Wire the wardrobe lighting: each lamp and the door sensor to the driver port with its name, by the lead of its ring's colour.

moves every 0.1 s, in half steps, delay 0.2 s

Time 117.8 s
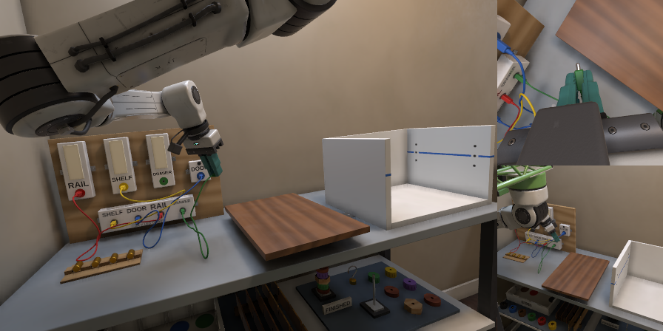C509 R468533424514590541594500466011e442486319

R391512504500444500500
R391518506500448500500
R403522514500456500500e495502517
R418520522499466502500e490500528
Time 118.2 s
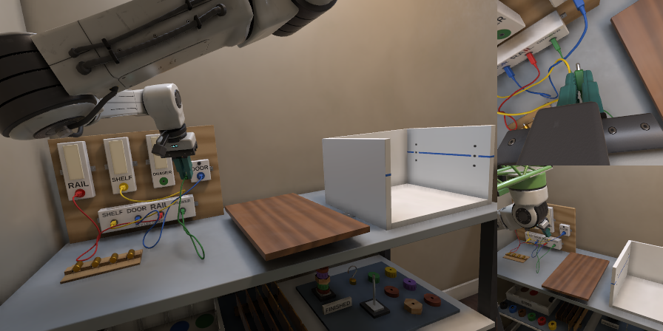C509 R448534425499590543600500503011e444487318

R443516526499480502500
R464510526500490500500
R482504520
R492500514
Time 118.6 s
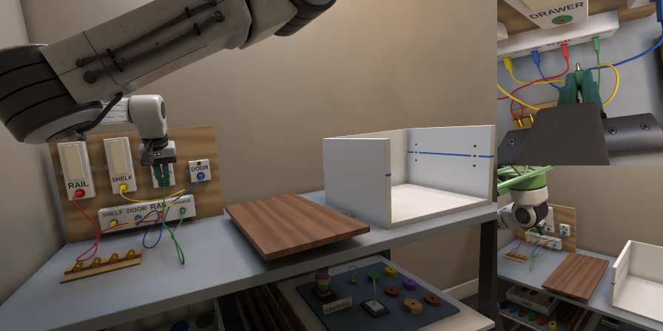C509 R430539430488591540596500529011e442488324

hold
R501500502
hold
hold
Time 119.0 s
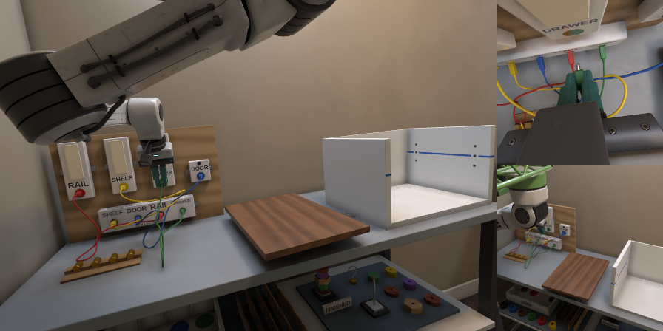C509 R428539432487591540595500530011e441488326

hold
R497498512
R494498523
R491498535
R490498537
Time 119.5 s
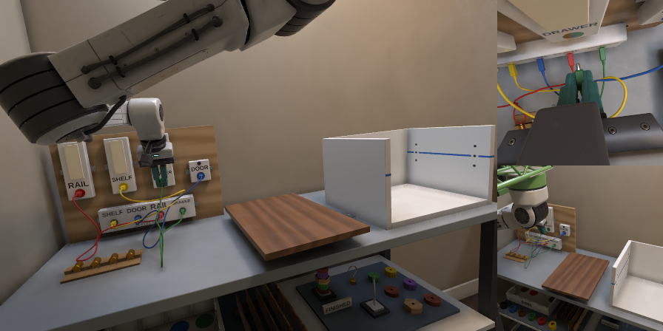C509 R428539435488591540596500530011e441488329

R492498531
R492500521
R493498517
R495498517
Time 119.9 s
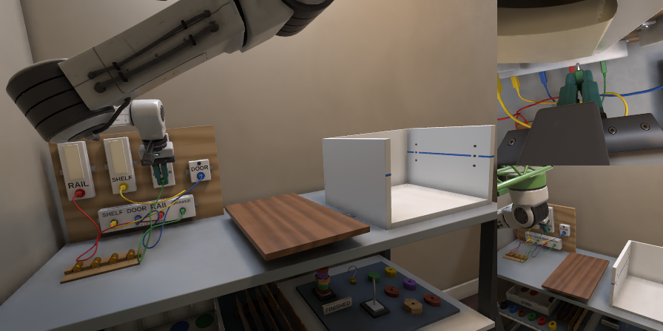C509 R426539441488591540596500530011e440488334

R495498519
R493498525
R491496525e495492517
R491496525505500503500
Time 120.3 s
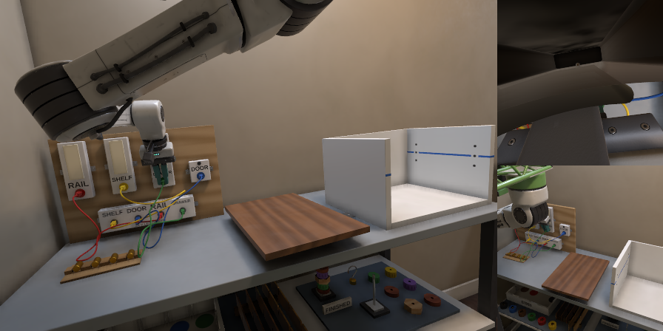C509 R425539443489592538595500530011e439487338

hold
hold
R497496510
R499496502
